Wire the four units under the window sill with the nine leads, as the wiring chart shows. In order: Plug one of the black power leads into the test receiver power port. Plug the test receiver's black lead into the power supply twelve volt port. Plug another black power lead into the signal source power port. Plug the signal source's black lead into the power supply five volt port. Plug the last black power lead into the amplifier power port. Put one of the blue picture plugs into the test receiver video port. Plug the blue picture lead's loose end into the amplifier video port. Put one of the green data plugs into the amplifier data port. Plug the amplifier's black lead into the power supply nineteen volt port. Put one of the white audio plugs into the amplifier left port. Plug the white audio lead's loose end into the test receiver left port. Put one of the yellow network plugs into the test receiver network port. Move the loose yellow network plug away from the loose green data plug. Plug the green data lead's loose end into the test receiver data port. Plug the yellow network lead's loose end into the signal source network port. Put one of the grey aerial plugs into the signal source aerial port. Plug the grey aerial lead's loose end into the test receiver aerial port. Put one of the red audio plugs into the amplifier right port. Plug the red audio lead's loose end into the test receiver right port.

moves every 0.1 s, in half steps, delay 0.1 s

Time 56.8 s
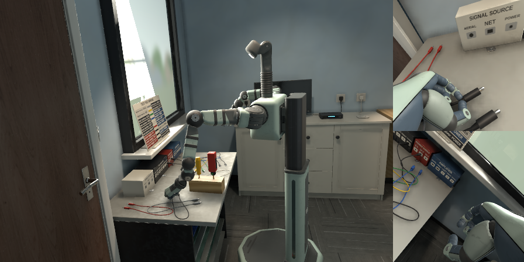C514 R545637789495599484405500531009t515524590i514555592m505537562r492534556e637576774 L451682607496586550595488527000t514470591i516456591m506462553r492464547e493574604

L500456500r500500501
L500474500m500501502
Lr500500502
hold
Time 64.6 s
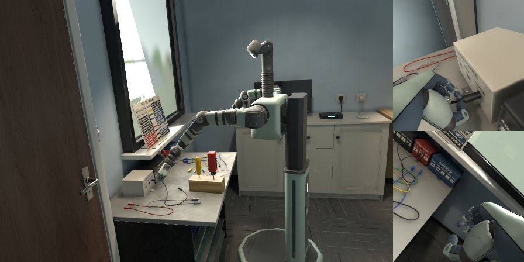C514 R546637789495599484405500531009t515524590i514555592m505537562r492534556e636576774 L427675643448584514515493599000t512469590i516455591m506462553r492464547e503588648

L499498503t503494497i501506497m500500502r500500502
Lt502501499i499497499m500500505r500501504
L496494501t502506500i499491500m500502507r500501504
Lt502508500i499491500m500501504r500502506
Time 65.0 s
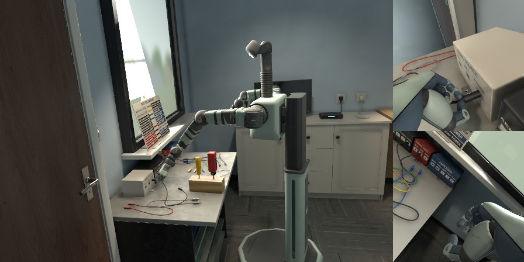C514 R545637789495599484405500531009t515524590i514555592m505537562r492534556e637576774 L427676643447583515516493598000t513469590i516454591m506463555r492465549e502587648

Lt502508501i499492501r500501505
Lt500503500i499497500m499500503
hold
Li500501500
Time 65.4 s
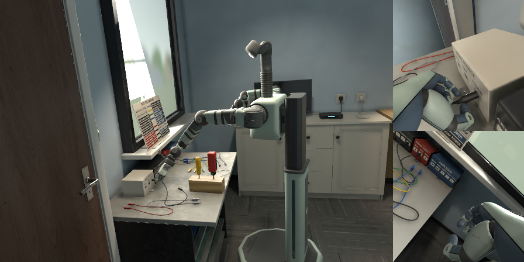C514 R545637789495599484405500531009t515524590i514555592m505537562r492534556e637576774 L426675644446583515516493598010t515477590i514445592m506464559r492466555e502587648

hold
L503498497
L513488495
L524478490
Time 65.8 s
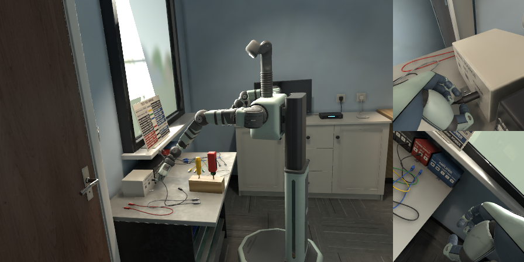C514 R545637789495599484405500531009t515524590i514555592m505537562r492534556e637576774 L427675644446583515516493598009t514476590i514445592m505464562r492466555e502586648

L530470490e506452504
L535462490e509446505
L542448487e510430498
L548440485e513424495
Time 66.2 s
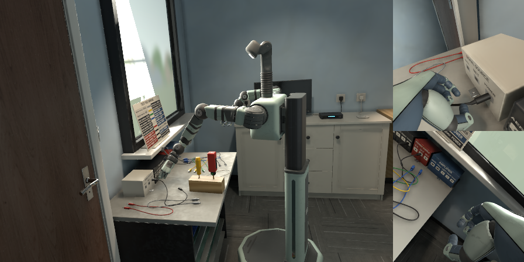C514 R545637789495599484405500531009t515524590i514555592m505537562r492534556e637576774 L434667642446583515516493598009t514476590i514445592m505464562r492466555e504571648

L546446486e515434494
L537458490e514452497
L519476494e508476499
Le503496501
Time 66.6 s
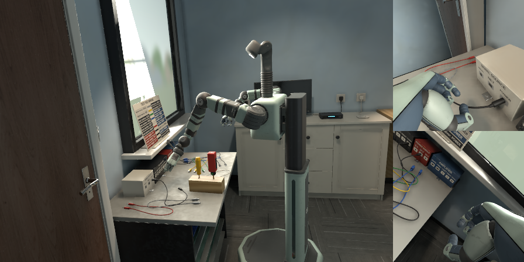C514 R545637789495599484405500531009t515524590i514555592m505537562r492534556e637576774 L442657640446583515516493598009t514476590i514445592m505464562r492466555e506560647

hold
hold
L500502496495510483500t500502500i500498500
L501506493490520465500t499505500i499495500
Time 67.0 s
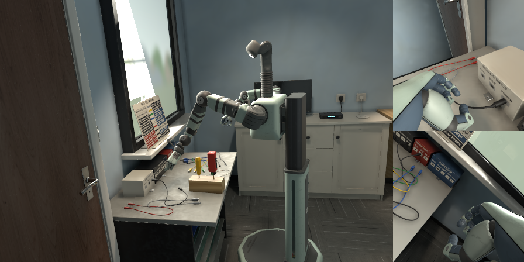C514 R545637789495599484405500531009t515524590i514555592m505537562r492534556e637576774 L443657640446583515516493598009t514476590i514445592m505464562r492466555e507559647

L506514489486526454500t499506501i499494500
L514522486482532449500
L519528484477534449500t500503500
L526534483474532450500
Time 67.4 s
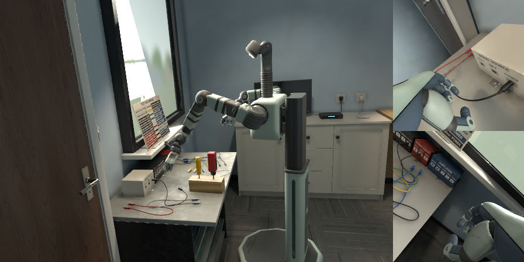C514 R545637789495599484405500531009t515524590i514555592m505537562r492534556e637576774 L446661637483598511536496593018t513482591i514439592m505464562r492466555e505560645

L534538482474528457500
L538540481478524468500
L539542480486516482500
L542544477493506492500
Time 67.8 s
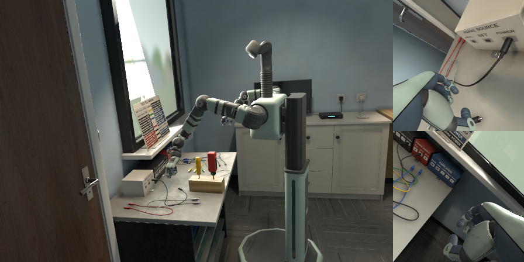C514 R545637789495599484405500531009t515524590i514555592m505537562r492534556e637576774 L453668634511599495552499585019t514483590i514439592m505464562r492466555e505566648

L537542479
L528536484500500500500
L518522491
hold
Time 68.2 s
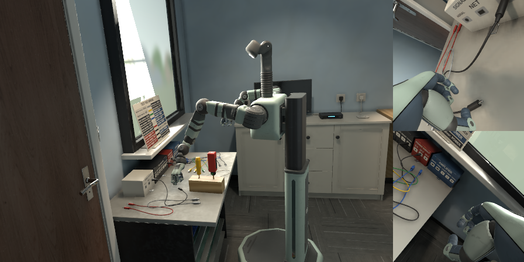C514 R545637789495599484405500531009t515524590i514555592m505537562r492534556e637576774 L461678629515598491554500584019t514483590i514439592m505464562r492466555e505572649

hold
hold
L501512497
L503524497
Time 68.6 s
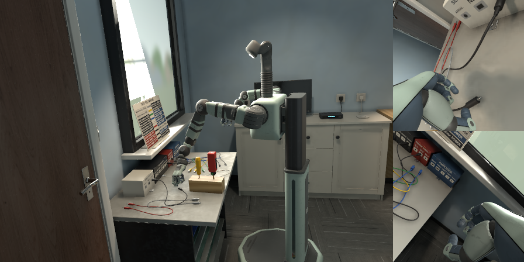C514 R545637789495599484405500531009t515524590i514555592m505537562r492534556e637576774 L461679629515598491554500584019t514483590i514439592m505464562r492466555e505572649

L503530497
L503526497
L501514497
L502504499
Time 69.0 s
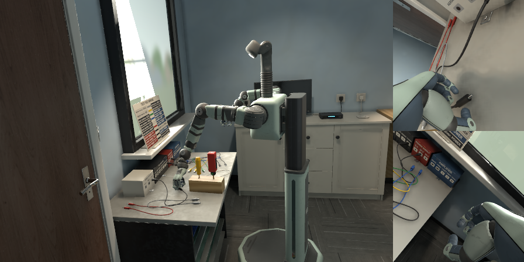C514 R545637789495599484405500531009t515524590i514555592m505537562r492534556e637576774 L462685629515598491554500584019t514483590i514439592m505464562r492466555e504577649

hold
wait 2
L501500497
L501502497
L501504497
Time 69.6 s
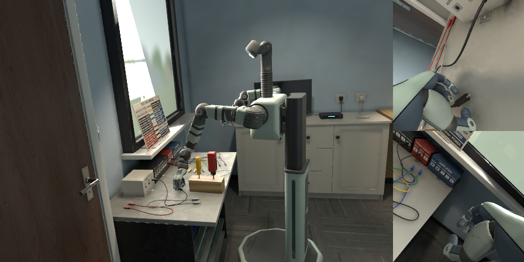C514 R545637789495599484405500531009t515524590i514555592m505537562r492534556e637576774 L462685629515598491554500584019t514483590i514439592m505464562r492466555e504578650

Lt500498500i500502500
Lt501495500i501505500
Li501505500
L501500497i501505500
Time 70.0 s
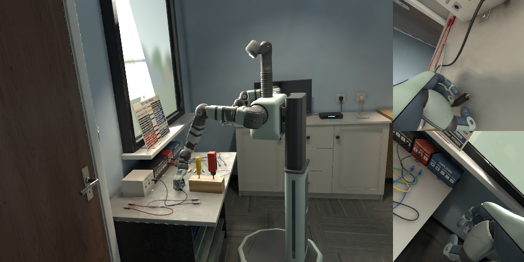C514 R545637789495599484405500531009t515524590i514555592m505537562r492534556e637576774 L462686629515598491554500584013t514479590i514443592m505464562r492466555e504578649

Lt500498500i500505500
Lt500498500i500505500
Lt500498500i500505500
Lt500497500i501505500
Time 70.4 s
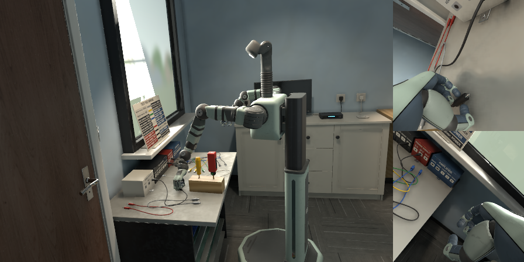C514 R545637789495599484405500531009t515524590i514555592m505537562r492534556e637576774 L462686629515598491554500584009t514477590i515447592m505464562r492466555e504578649

Lt500497500i501506500
Lt500496500i501506500
Li500504500
L501500497t500499499i500502498
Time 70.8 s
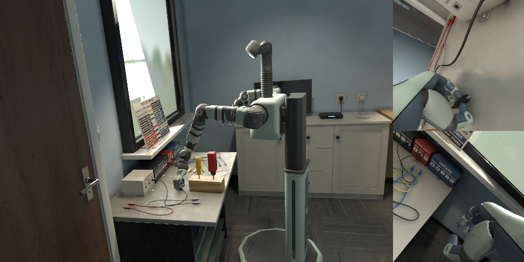C514 R545637789495599484405500531009t515524590i514555592m505537562r492534556e637576774 L462686629515598491554500584003t514474591i516452593m505464562r492466555e504578649

L501502497t501497498i501504496m500499498r500500498
L501504497t501496497i501506495m500500497
Li501505497r500500497
L501504497t500494498i501506497m500500497
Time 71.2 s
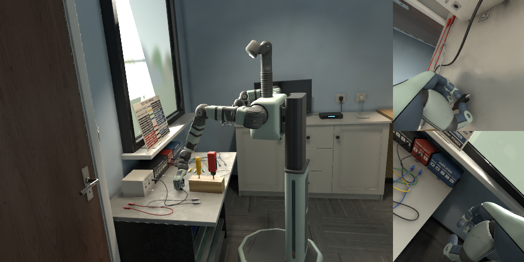C514 R545637789495599484405500531009t515524590i514555592m505537562r492534556e637576774 L462686629515598491554500584002t515473589i515453591m505464559r492466553e504578649

Lt500495499r500500498
Lm500500497r500500498
Lr500500498
L501504497m500500497r500500498
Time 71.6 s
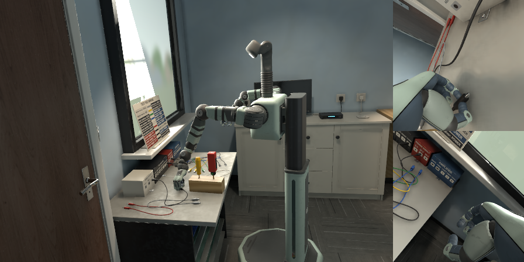C514 R545637789495599484405500531009t515524590i514555592m505537562r492534556e637576774 L462686629514599491554500584002t515473589i515453591m505464557r492466551e504579649

hold
Lm500500498r500499498
hold
Lm500499499r500499498
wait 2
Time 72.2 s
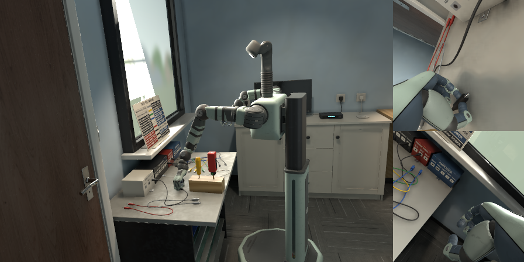C514 R545637789495599484405500531009t515524590i514555592m505537562r492534556e637576774 L462686629514599491554500584002t514473589i516453591m505463553r492465548e504579649

L490498513500498500500
L479494528501494502500
L476492538503488503500
L480490540505484507500
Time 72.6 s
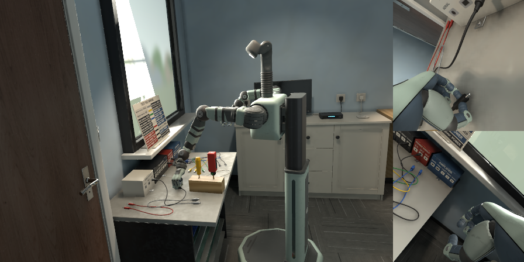C514 R545637789495599484405500531009t515524590i514555592m505537562r492534556e637576774 L458686635514599493550499587003t515473590i515453592m505463553r492465547e505581651

L480490542504480509500
L481494544504476509500
L483496543504474511500
L487498542504474511500
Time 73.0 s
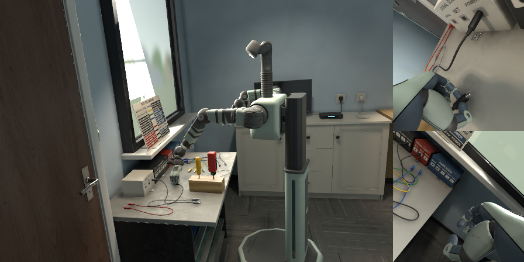C514 R545637789495599484405500531009t515524590i514555592m505537562r492534556e637576774 L454684644508600497536500593003t515473590i515453592m505463553r492465547e506585653

L490498545504474511500
L491500547503474512500
L493504548502476510500
L495506547503482507500
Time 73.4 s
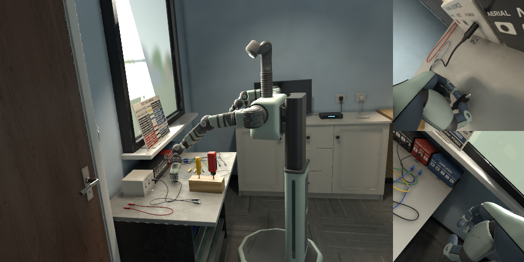C514 R545637789495599484405500531009t515524590i514555592m505537562r492534556e637576774 L451685656500600500515500599003t515473590i515453592m505463553r492465547e511601656

L497508546502490506500
L499506539501494504500
L502502521
hold
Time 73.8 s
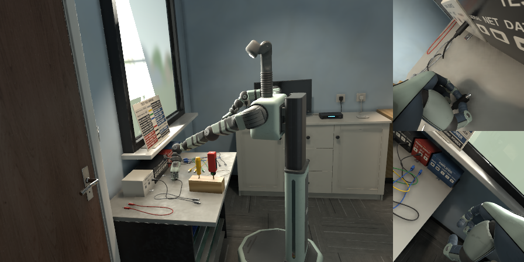C514 R545637789495599484405500531009t515524590i514555592m505537562r492534556e637576774 L450686664497600500509500600003t514473590i515453592m505463553r492465547e513613653

hold
L502498495
hold
hold
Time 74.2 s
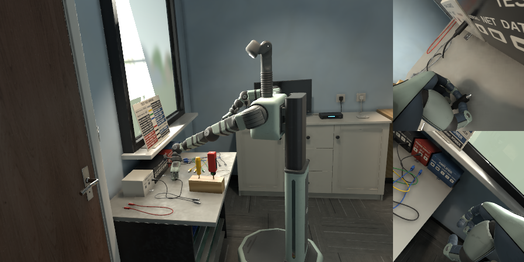C514 R545637789495599484405500531009t515524590i514555592m505537562r492534556e637576774 L450686664497600500509500600003t514473590i515453592m505463553r492465547e513613653

Lt501496499i501505498r500499500
Lt500499499i500502499
Lt500501500i500499500r500501500
Lr500501500
Lt500501500i500499500
Lt500501500i500499500
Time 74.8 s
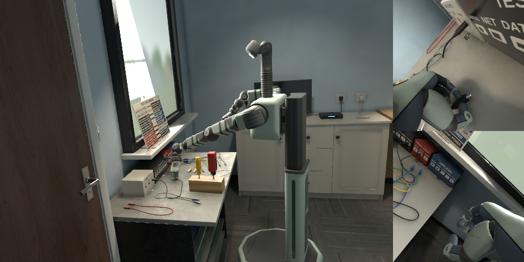C514 R545637789495599484405500531009t515524590i514555592m505537562r492534556e637576774 L450686664497600500509500600004t514474590i515452592m505463553r492465547e513613653

Lt500503500i500497500
Lt500507500i499491499m500501502r500500502
Lt499509501i498488499m500500505r500501505
Lt500505501i499493500m500501506r500500505
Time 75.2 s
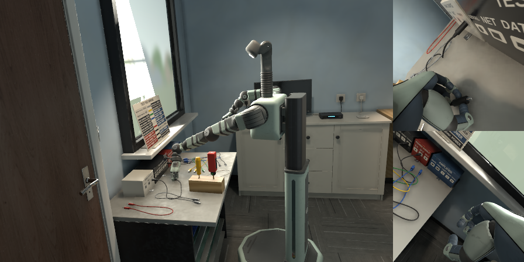C514 R545637789495599484405500531009t515524590i514555592m505537562r492534556e637576774 L450686664497600500509500600009t514477590i515448592m505463553r492465548e513613653

L503496497t500501500m500500505r500501505
L507482495501502504500m500500505r500500504e504472522
L512468491502502510500i500501500e506434543
L520470490503506518500t500496499i500503499m500500501r500500501e502424538
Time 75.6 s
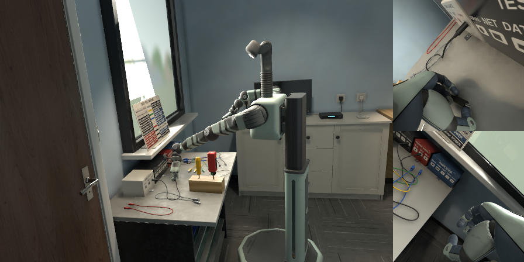C514 R545637789495599484405500531009t515524590i514555592m505537562r492534556e637576774 L450684664495600502510499600017t514482590i514441592m505463561r492466554e514605658

L525478486501508525500t500498500i500501500m500500501r500500501e489426515
L526482483500508528500t500498500i500502499m501500500r500501500e480424497
L527486487503512533500t500501501i500500501m500500501
L530490490507516538500t500497500i500503500
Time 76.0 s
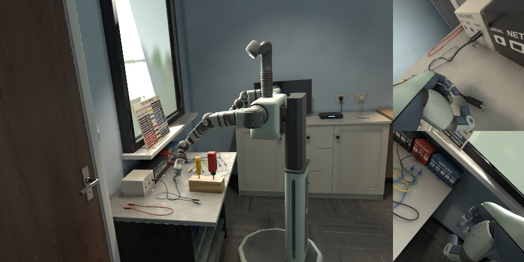C514 R545637789495599484405500531009t515524590i514555592m505537562r492534556e637576774 L454680662476597504516500599014t514479590i514443591m505463562r492466555e510587658

L529494493509514538500t500499500i500501500r500499500
L526498494506512532500t500496499i501504499m500500498r500499499
L516500496503508518500t500499500i500501500m500499500r500499500
L505500496502502506500i500501500m500500501
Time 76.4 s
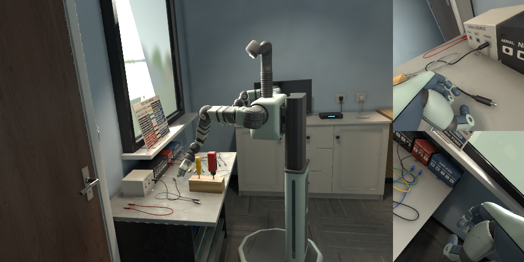C514 R545637789495599484405500531009t515524590i514555592m505537562r492534556e637576774 L459678661454588512525500597011t514478590i515445591m505464562r492466555e509582657

Lt500497499i500503499m500500499r500500499
Lt500499500i500500501m500500501r500500501
L501500497i500499500
Lm500500501e512498513
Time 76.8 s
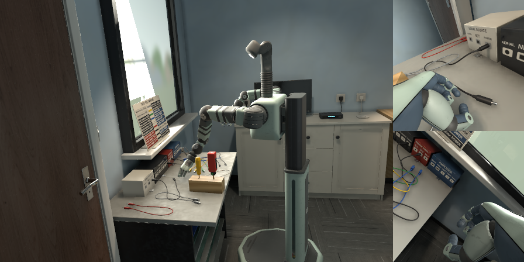C514 R545637789495599484405500531009t515524590i514555592m505537562r492534556e637576774 L459678661452587513526500597008t514475590i515446591m505463562r492466555e509582657

L502498499i500499500e520494522
Le523494525
hold
hold
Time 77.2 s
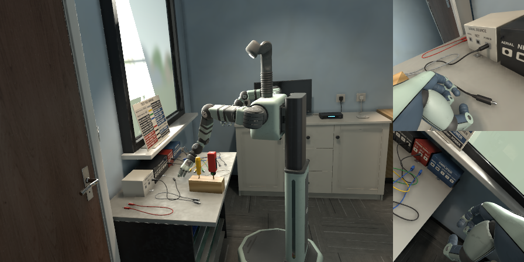C514 R545637789495599484405500531009t515524590i514555592m505537562r492534556e637576774 L459678661452587513526500597009t514476590i515445592m505463562r492466556e513580661

hold
hold
hold
hold
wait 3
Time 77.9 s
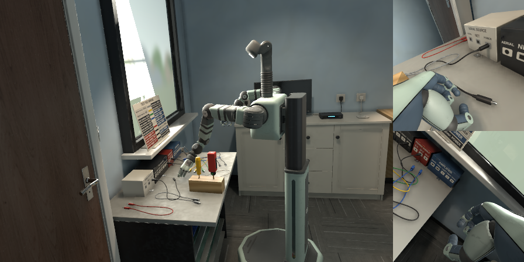C514 R545637789495599484405500531009t515524590i514555592m505537562r492534556e637576774 L459678661452587513526500597009t514476590i515445592m505463562r492466556e513580661

hold
L495500493500518500500
L489502489500536500500e476488473
L487504488500542500500e467490461
L485504489500546500500
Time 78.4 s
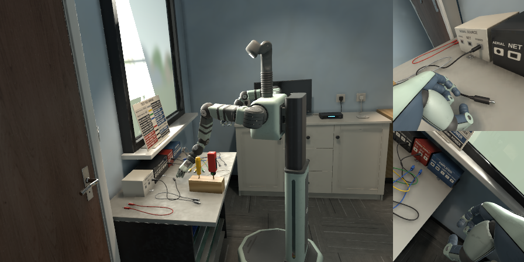C514 R545637789495598484405500531009t515524590i514555592m505537562r492534556e637576774 L458679661455587521542500591009t514476590i515445592m505463562r492466556e511579659

L486502491500546500500
L486500491500544500500
L486502491500544500500
L485504489503542501500
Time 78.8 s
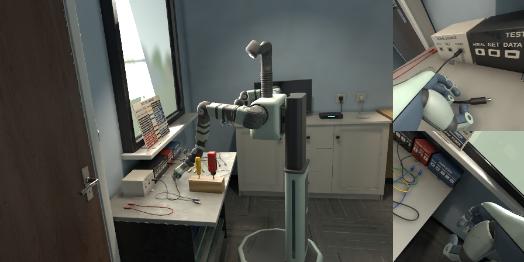C514 R545637789495599484405500531009t515524590i514555592m505537562r492534556e637576774 L454680660465587535571500571009t514476590i515445592m505463562r492466556e506575653

L488510492502532499500
L491514499500520500500
L493520505
L495522504500502500500
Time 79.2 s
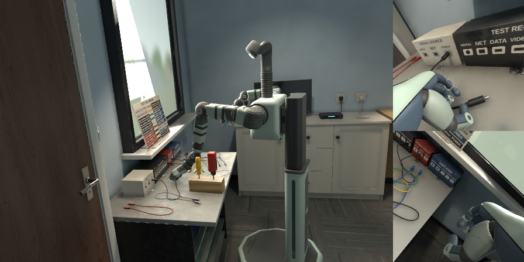C514 R545637789495599484405500531009t515524590i514555592m505537562r492534556e637576774 L452682659473587542584500554009t514476590i515445592m505463562r492466556e504575649

L498512501
L501504497
hold
hold
hold
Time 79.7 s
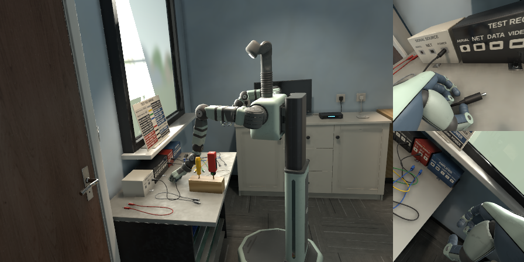C514 R545637789495599484405500531009t515524590i514555592m505537562r492534556e637576774 L451685660473587542584500554009t514476590i515445592m505463562r492466556e504578649

L502500499
L502502499
L501504497
hold
L499502498
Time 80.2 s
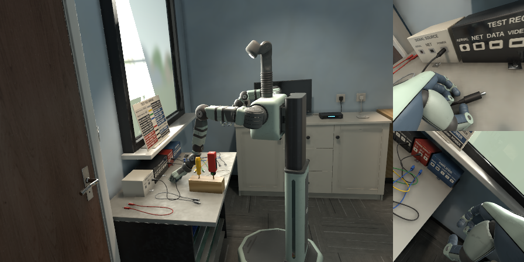C514 R545637789495599484405500531009t515524590i514555592m505537562r492534556e637576774 L451686660473587542584500554009t514476590i515445592m505463562r492466556e503579649

L499502498
L501502497
L501502497t500499500i500502500
Lt500495500i500505500
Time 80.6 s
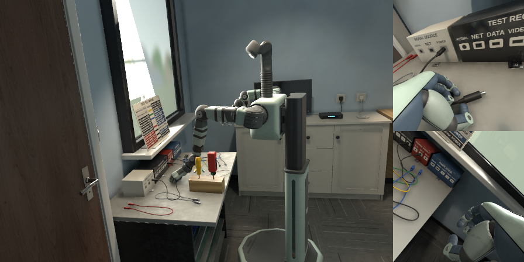C514 R545637789495599484405500531009t515524590i514555592m505537562r492534556e637576774 L451686660473587542584500554009t514476590i515445592m505463562r492466556e503580649

hold
Li500505500
Li500505500
Li500505500
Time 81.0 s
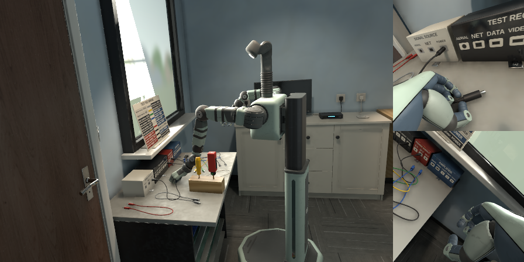C514 R545637789495599484405500531009t515524590i514555592m505537562r492534556e637576774 L451687660473587542584500554002t514472590i515450592m505464562r492466556e503580649

Lt500499500i501505500
Lt500497500i501505499
L501502497t500499500i500501499
L501504497t500498499i500503498r500500499
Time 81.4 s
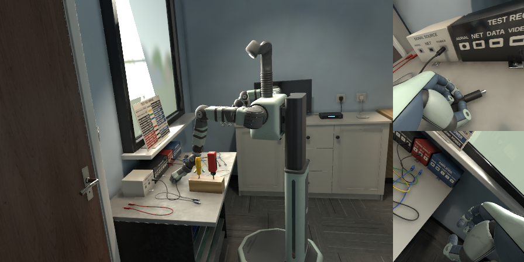C514 R545637789495599484405500531009t515524590i514555592m505537562r492534556e637576774 L451686660473587542584500554000t514471591i516455592m505464562r492466556e503580649

Lt501495498i501505497m500500498r500500498
L501504497t501494498i502507497m500500497
Li501506497r500500498
L501506497m500500497r500500498
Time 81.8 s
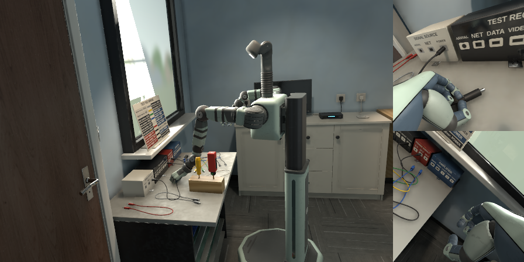C514 R545637789495599484405500531009t515524590i514555592m505537562r492534556e637576774 L451687660473587542584500554000t515470590i517456592m505463560r492466554e503580649

Lm500500497r500500498
L499504498r500500498
Lm500500497r500500498
hold
